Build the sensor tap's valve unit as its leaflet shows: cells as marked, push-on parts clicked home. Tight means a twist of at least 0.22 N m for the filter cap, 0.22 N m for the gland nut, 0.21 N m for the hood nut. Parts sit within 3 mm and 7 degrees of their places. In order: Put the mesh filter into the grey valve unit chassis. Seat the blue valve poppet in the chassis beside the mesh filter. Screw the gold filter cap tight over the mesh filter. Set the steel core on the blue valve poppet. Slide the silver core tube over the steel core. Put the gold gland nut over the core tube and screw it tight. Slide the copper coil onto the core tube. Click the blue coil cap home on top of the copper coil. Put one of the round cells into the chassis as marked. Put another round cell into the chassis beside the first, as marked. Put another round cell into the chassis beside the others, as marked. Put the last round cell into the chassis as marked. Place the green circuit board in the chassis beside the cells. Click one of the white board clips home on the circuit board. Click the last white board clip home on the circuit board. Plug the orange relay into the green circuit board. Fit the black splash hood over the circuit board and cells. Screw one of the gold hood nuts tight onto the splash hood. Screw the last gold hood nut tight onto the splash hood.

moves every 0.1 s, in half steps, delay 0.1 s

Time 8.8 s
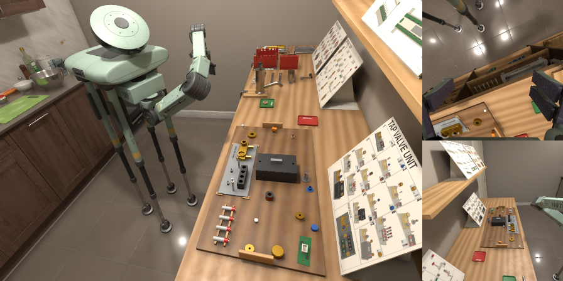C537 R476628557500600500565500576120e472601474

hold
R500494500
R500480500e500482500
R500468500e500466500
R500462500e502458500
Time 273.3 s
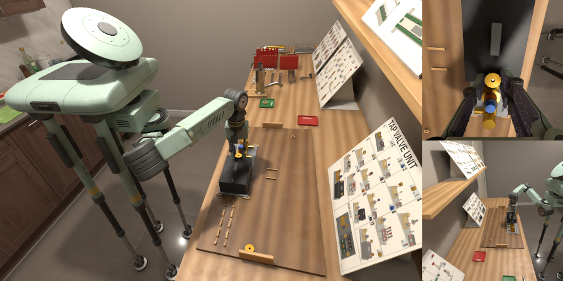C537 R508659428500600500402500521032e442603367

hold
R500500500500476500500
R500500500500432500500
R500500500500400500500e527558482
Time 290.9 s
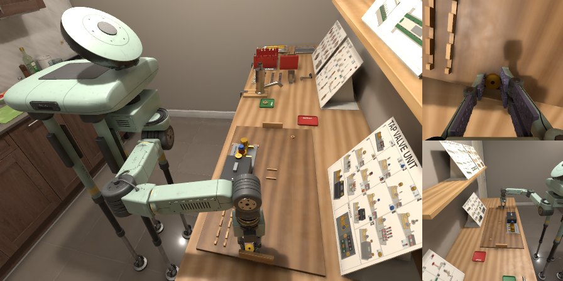C537 R507675340500600500600500498026e420628358

R500476500
R501452504500498500500
R496434521500484500500e496450511
R493432544500464500500e489442515
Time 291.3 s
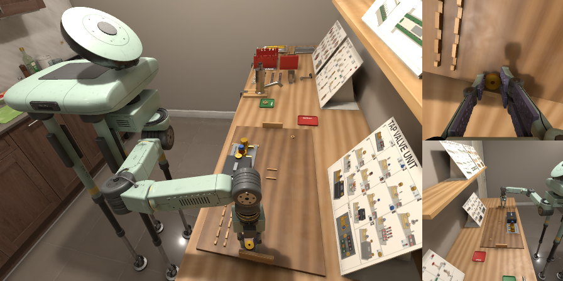C537 R507667342500600500600500502026e420622359

R488434578500436500500e483452514
R486444603502416500500
R483462618502402500500e482492504
R480478625500396502500e485480507
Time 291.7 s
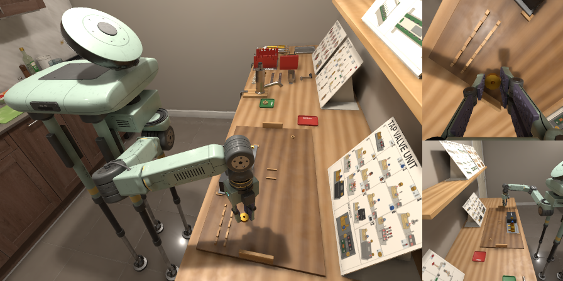C537 R504655362501600499583500556026e416616362

R480488631500392502500e495486505
R479490629502396502500e508504498
R483494610502408502500e519518492
R486496593502422502500e525520491
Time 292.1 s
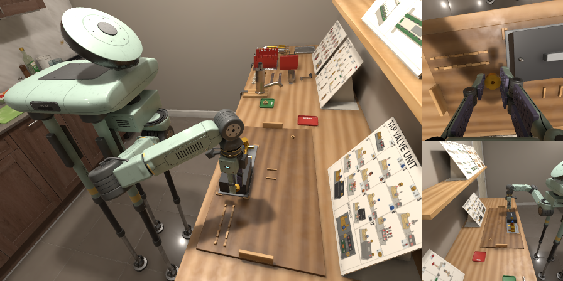C537 R500653388501600499524501597026e416615362

R491504563502446502500e521516493
R494514540502468502500
R498512519502486502500
hold
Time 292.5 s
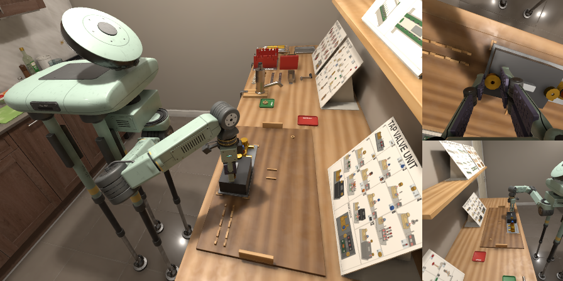C537 R498655397500600500496500600026e419617361

hold
hold
R502502500
R502506500
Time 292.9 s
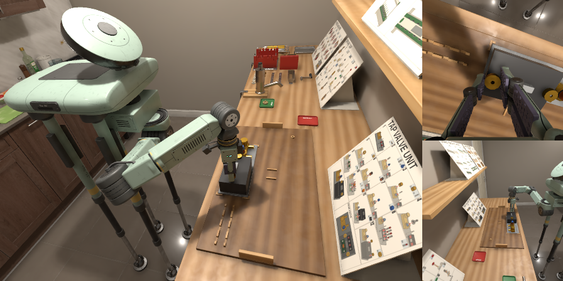C537 R498655397500600500496500600026e420617361

R500510500
R500510500
R500510500
R500512502
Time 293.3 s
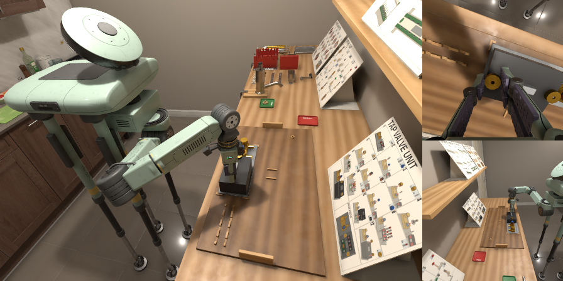C537 R498657397500600500496500600026e420619360

R498512500
R500510500
R500500500500500500500
hold
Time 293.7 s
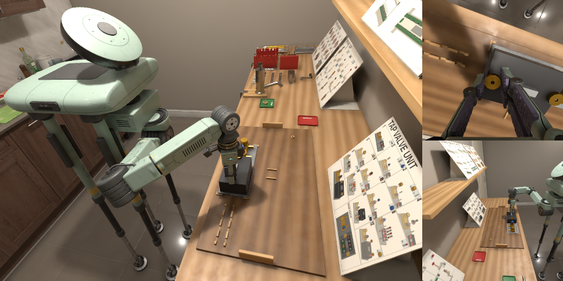C537 R498658397500600500496500600026e419619360

hold
hold
hold
hold
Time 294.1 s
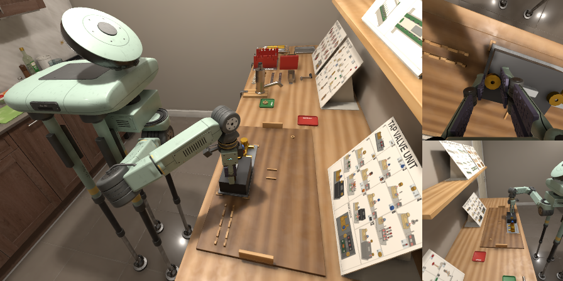C537 R498658397500600500496500600026e419619360

R501500504500548498500
R501500504500598498500
R503500505502620500500e478440521
R505500503502622500500
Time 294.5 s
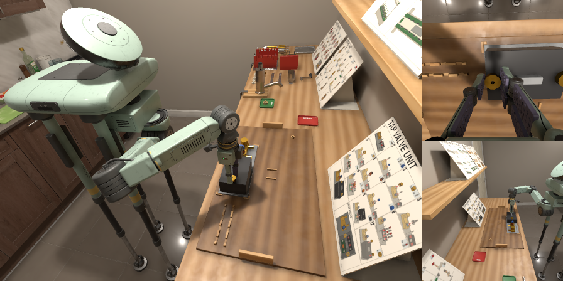C537 R498658398500600500549500587026e417612363

R505500503500626500500e493464514
R505500503500624500500e502494502
R506500501500620498500e504498501
R506500501500622498500e504500501
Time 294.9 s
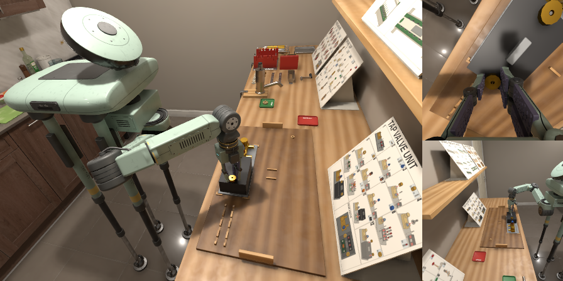C537 R499658398500600500599500515026e416607365

R506500499500624500500e505506497
R505500497500624500500e505506497
R505500497500624500500e502500500
R505500495498624500500e503506497
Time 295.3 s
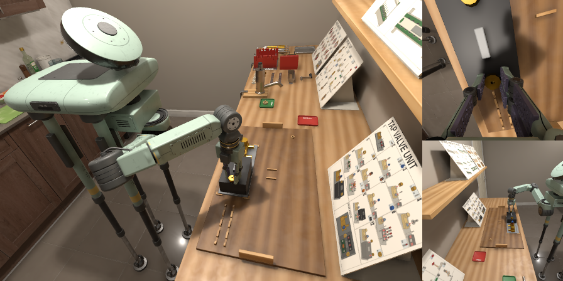C537 R500658398500600500574500432026e417607364

R503500495498622500500e500498500
R503500495500624500500e498498500
R501500494500624498500e498504498
R499500494498624500500e494496501
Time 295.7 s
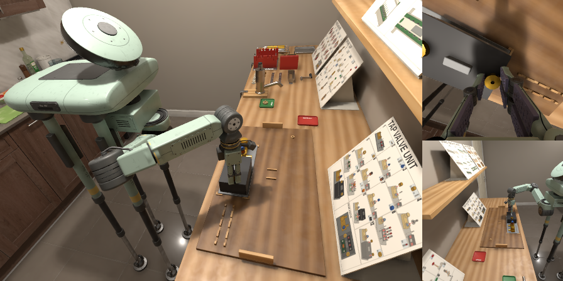C537 R500658397500600500493500400026e417607364

R499500494498620500500e497496503
R497500497498624500500e496502499
R497500497498626500500e496498501
R495500497500624500500e496500501
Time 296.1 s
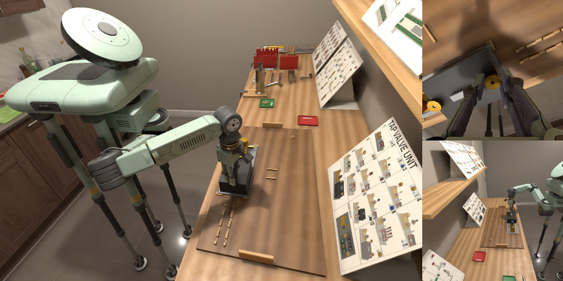C537 R500658397500600500418500442026e416607365

R496500499500624500500e496500501
R496500499500622502500e497494503
R496500501500624502500e498498500
R496500501500614502500e495488507
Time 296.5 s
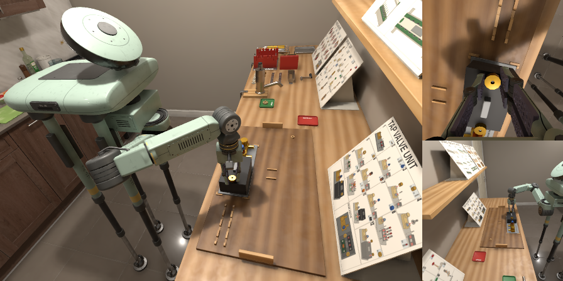C537 R499658396500600500404500528026e415607365

R496500501500572502500
R498500500500528502500
hold
hold
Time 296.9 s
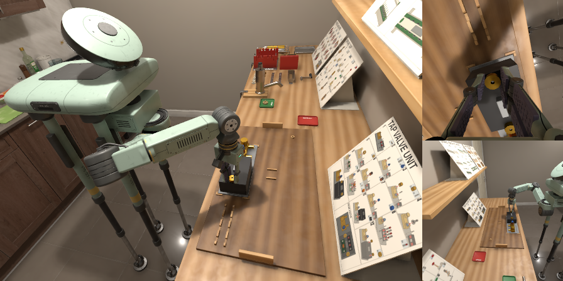C537 R499658397500600500418500557026e414604366

R500500500500500500510
R500500500500500500507
hold
hold
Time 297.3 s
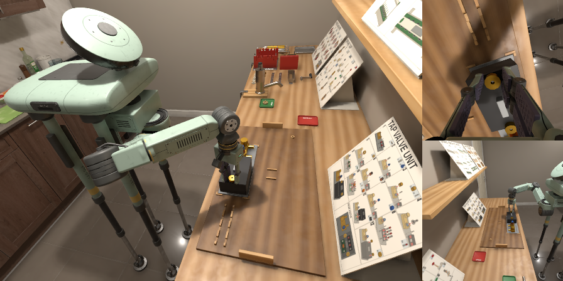C537 R499658397500600500418500557033e414604366

R500500502500492500500
R503500503500454500500
R505500505500412500500
R505500503500392500500e523556474
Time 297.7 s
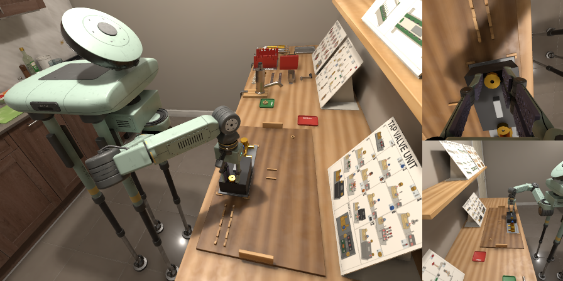C537 R499658397500600500404500529033e416608364

R502500502500386500500
R500502500500384500500e512528489
R500502500498388500500e503508497
R498500500500386500500e500496502
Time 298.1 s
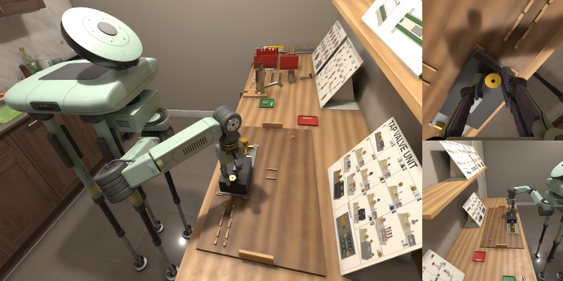C537 R499658397500600500414500450033e419616361

R500500500500386500500e498498500
R500500500500388500500e500500500
R500500502500384500500e498496500
R500500500500388500500e502506498
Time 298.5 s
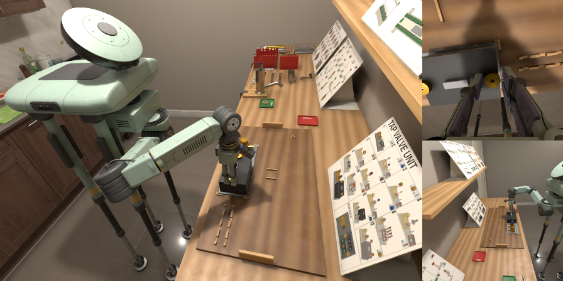C537 R499658397500600500479500402033e419615361

R500500500500388500500e500504498
R500500500500388500500e502504500
R500500500500388500500e498498500
R500500500500384500500e498498500
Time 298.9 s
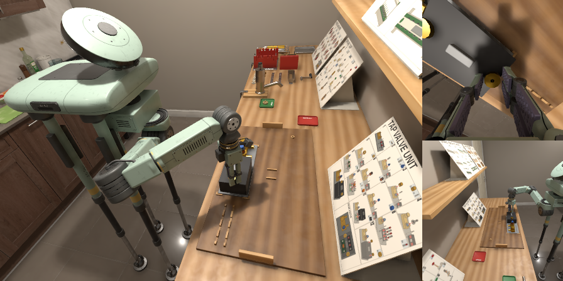C537 R499658397500600500557500418033e419616361

R500500500500386500500e500500500
R500500500500388500500e497492503
R500500500500388500500e498498500
R500500500500386500500e500500500
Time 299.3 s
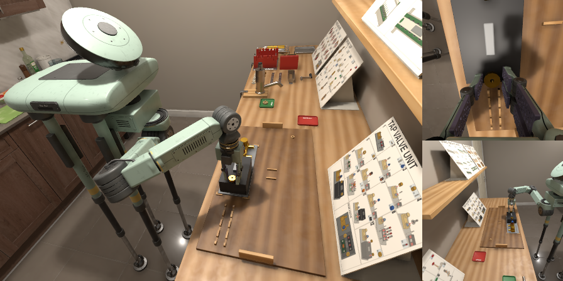C537 R499658397500600500599500486033e418615361

R500500500500386500500e503510497
R500500500500388500500e502504500
R500500500500386500500e498498500
R500500500500386500500e502500500
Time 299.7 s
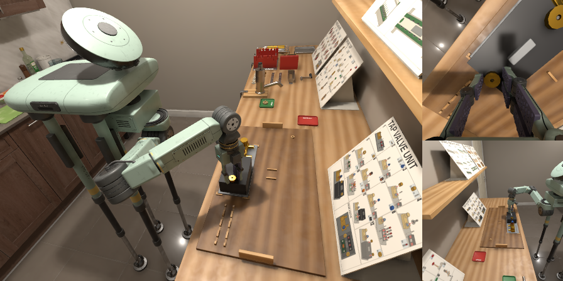C537 R499658397500600500577500564033e419616361

R500500500500386500500e498498500
R500500500500388500500e503508497
R500500500500394500488
R500500500500432500500
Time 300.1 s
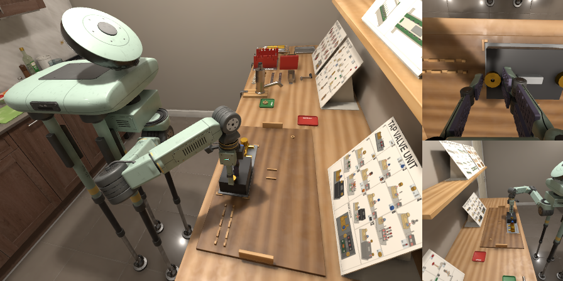C537 R499658397500600501507499600032e420619360

hold
R500500500498496500500
hold
R500500500500500500494
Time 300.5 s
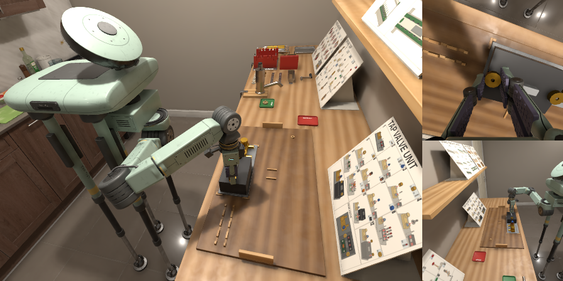C537 R499658397500600500496500600026e421620360

R500500500500508500500
R500500500500550500500
R500500500500596500500e483452516
R500500500500616500500
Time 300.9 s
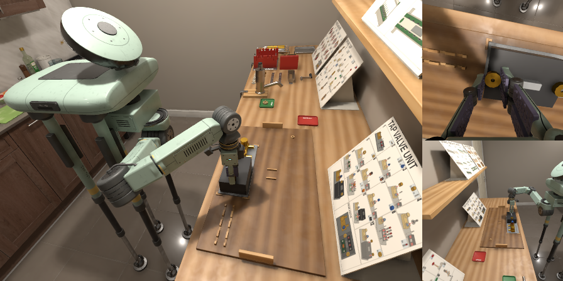C537 R499658397500600500530500595026e419616361

R500500500500622500500e477436526
R500500500500624500500e487460517
R500500500500624500500e495484507
R500500500500622500500e500496502
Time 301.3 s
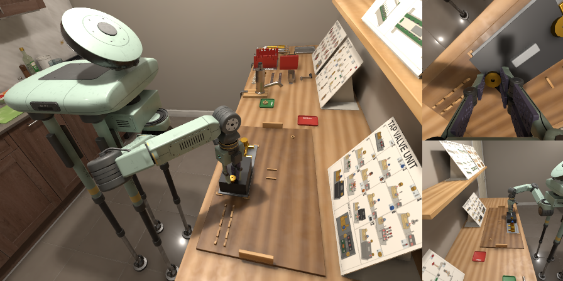C537 R499658397500600500593500537026e416608364

R500500502500624500500e502504498
R502500502500624500500e500496502
R502500500500620500500e500494502
R502500500500624500500e502500500
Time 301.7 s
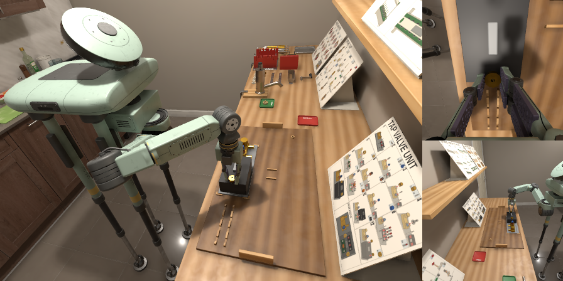C537 R499658397500600500587500451026e415607365

R502500500500624500500e502504498
R502500500500624500500e502500500
R502500500500626500500e503506497
R502500500500622500500e503506497
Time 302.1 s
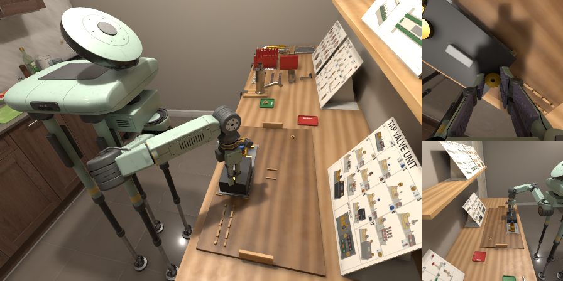C537 R499658397500600500516500401026e416607364

R502500500500622500500e500498502
R502500500500624500500e500496502
R502500500500622500500e500496502
R502500498500622500500e500498500
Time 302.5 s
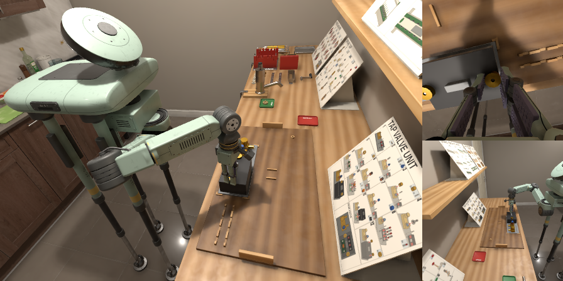C537 R499658398500600500434500425026e416607365

R502500498500624500500e502506498
R500500498498624500500e502506498
R500500498498624500500e500498502
R500500500500624500500e500496502
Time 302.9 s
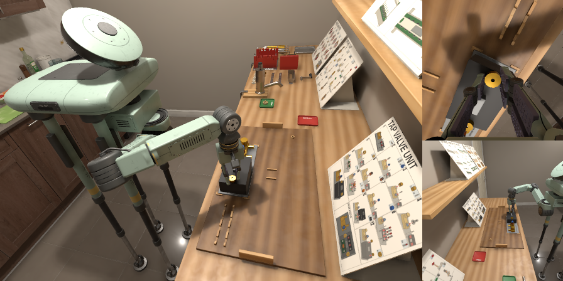C537 R499659398500600500400500505026e416607365

R500500500500616500500e497488505
R500500500500572500500
R500500500500530500500
hold
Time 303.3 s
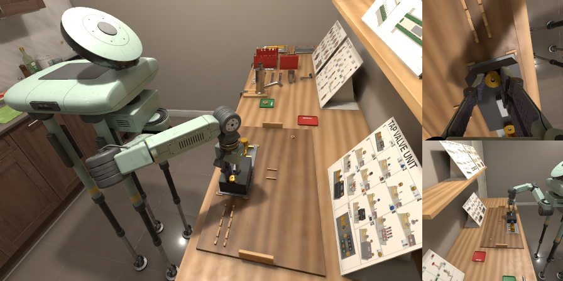C537 R499659397500600500418500557026e415605365

hold
R500500500500500500510
R500500500500500500507
hold
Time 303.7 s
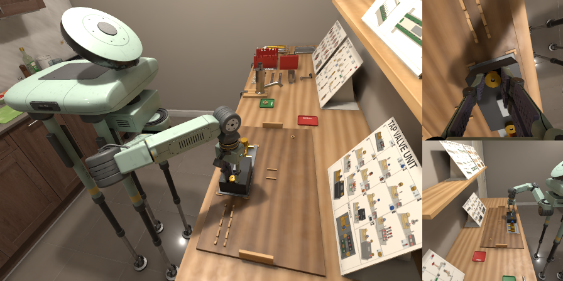C537 R499659397500600500418500557034e415605365

hold
R500500500500492500500
R500500500500454500500
R500498500500412500500
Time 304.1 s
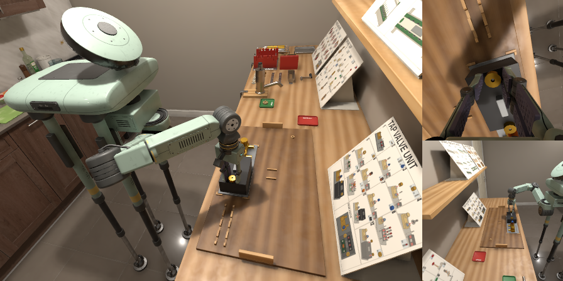C537 R499658397500600500411500546033e416607365

R500500500500390500500e522558477
R500500500500386500500
R500500500500386500500e510524492
R500500500498386500500e500494502
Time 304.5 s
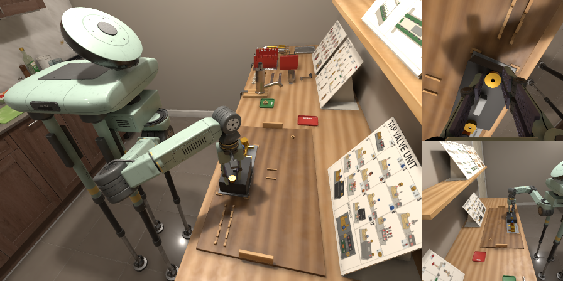C537 R499658397500600501406500467033e419616361

R500500500498388500500e500494502
R500500500500384500500e498496502
R500500500500388500500e503508497
R500500500500388500500e502502500
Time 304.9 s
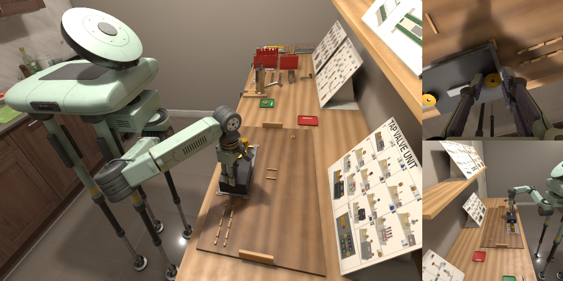C537 R499658397500600500459500409033e419616361

R500500500500386500500e502502500
R500500498500386500500e496498501
R500500500500386500500e496496501
R500500500500386500500e502502500
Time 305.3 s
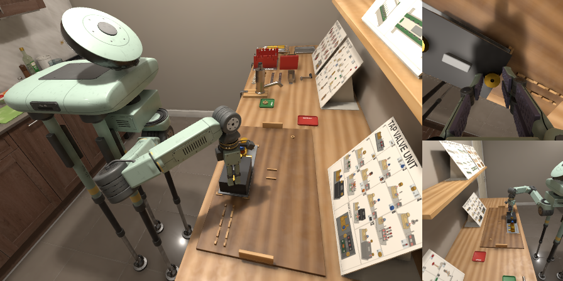C537 R499658397500600500540500408033e419616361

R500500500500386500500e500496502
R500500500500386500500e500496502
R498500500500386500500e496498501
R500500500500388500500e503508497
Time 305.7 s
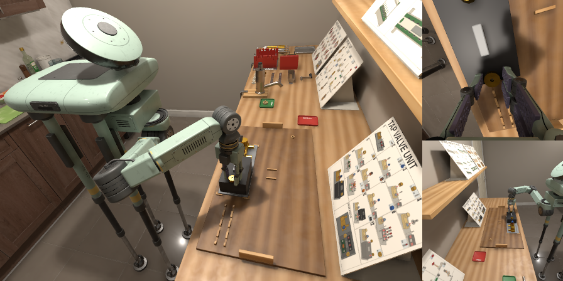C537 R499658397500600500594500467033e418616361

R500500500500386500500e504504499
R500500500500386500500e500496502
R500500500500386500500e500502500
R500500500500388500500e500496502
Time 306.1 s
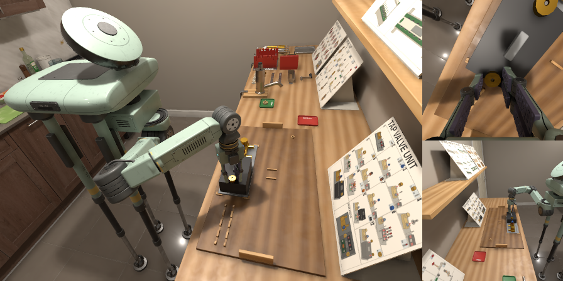C537 R499658397500600500588500547033e419616361

R500500500500386500500e500500500
R500500500500388500500e500498500
R500500500500388500500
R500500500500394500488e514532491
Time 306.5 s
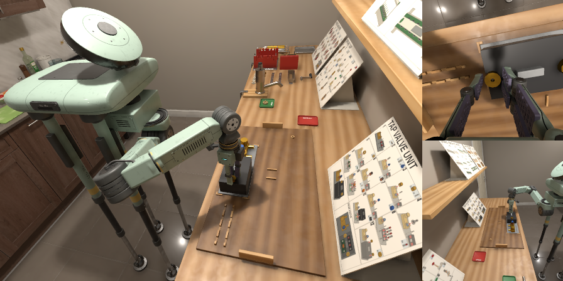C537 R499658397500600500525500597033e419618361

R500502500500434500500
R500500500498472500500
hold
R500500500500500500500
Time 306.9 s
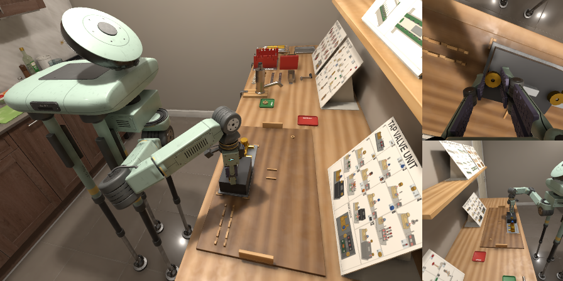C537 R499658397500600500495500600026e421621360

hold
R500500500500510500494
R500500500500550500500
R500500500500594500500
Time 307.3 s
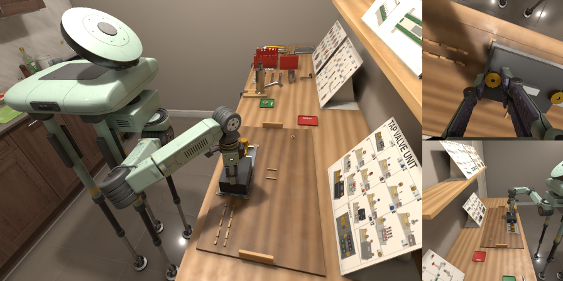C537 R499658397500600500510500600026e420619360

R500500500500616500500e480444519
R500500500500622500500
R500500500500622500500e486454519
R500500500500622500500e492474512
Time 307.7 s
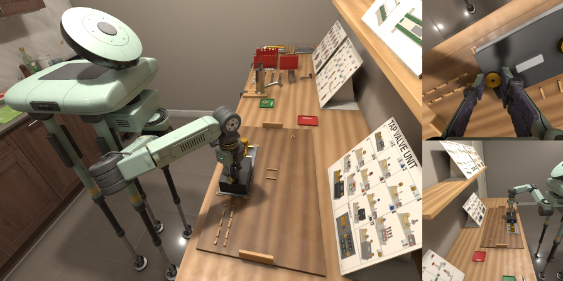C537 R499658397500600500582500558026e416608364

R502500500500624500500e500496502
R502500500500622500500e503506497
R502500500500624500500e502502500
R502500500500622500500e502500500
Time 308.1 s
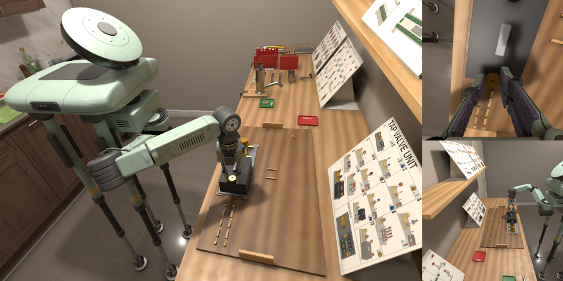C537 R499658397500600500596500471026e416608364

R502500500500622500500e502500500
R502500500500624500500e500494502
R502500500500624500500e502500500
R502500500500622500500e503506497
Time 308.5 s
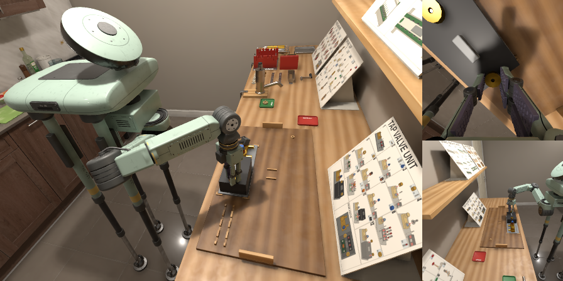C537 R499659397500600500539500408026e416607365

R502500500500626500500e502502500
R502500500500622500500e502502500
R502500498500622500500e500498502
R502500498500622500500e498494502
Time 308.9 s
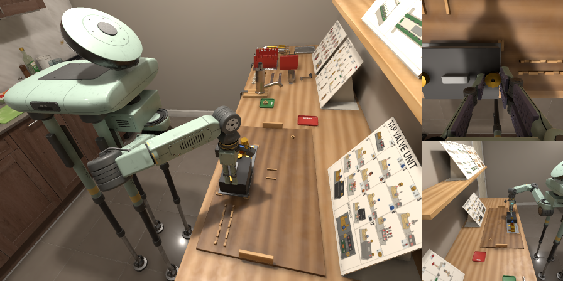C537 R499659398500600500451500413026e416607365

R500500498500620500500e502502500
R500500500500622500500e503506497
R500500500500624500500e502502500
R500500500500624500500e502502500
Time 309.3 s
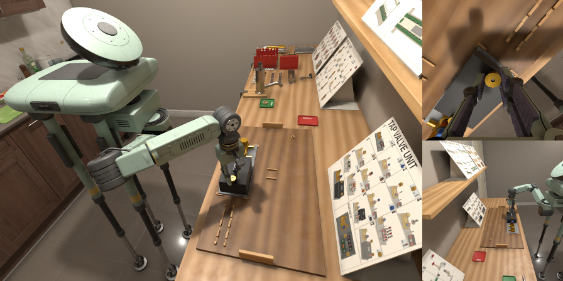C537 R499659397500600500402500482026e416607364

R500500500500624500500e500496502
R500500500500618500500e498494502
R500500500500574500500
R500500500500530500500
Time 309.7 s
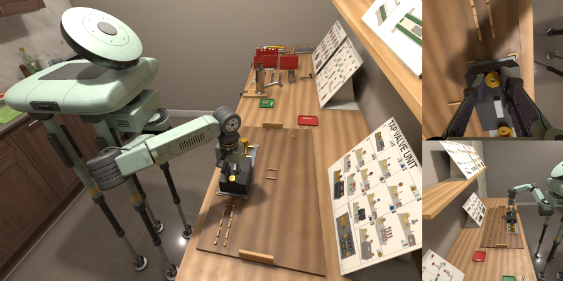C537 R499659397500600500416500555026e415606365

hold
hold
R500500500500500500510
R500500500500500500507
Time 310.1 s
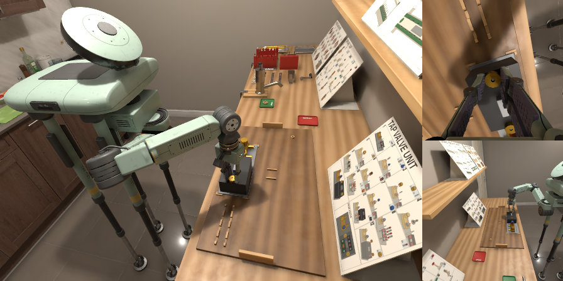C537 R499659397500600500418500557027e415606365

hold
hold
R500500500500492500500
R500500500500454500500
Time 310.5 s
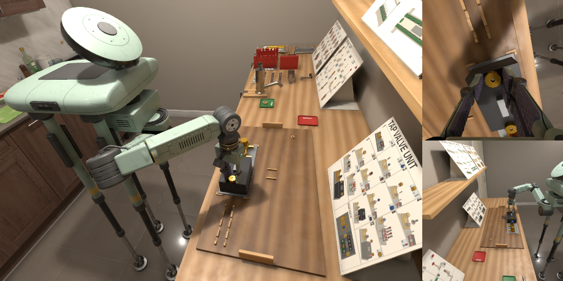C537 R499659397500600500416500555033e415606365

R500500500500412500500e516548480
R500500500500390500500
R500500500500386500500e513536487
R500500500500386500500e509514496
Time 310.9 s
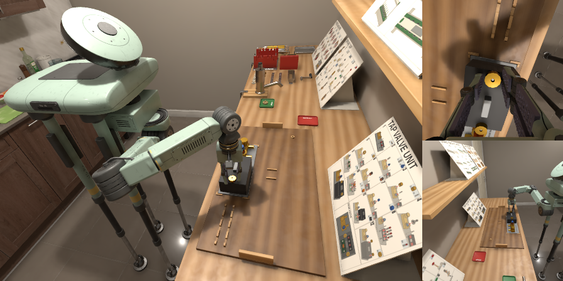C537 R499659397500600500401500487033e418615361

R500500500498386500500e502496502
R500500500500388500500e506506499
R500500500500386500500e502502500
R500500500500386500500e502504500
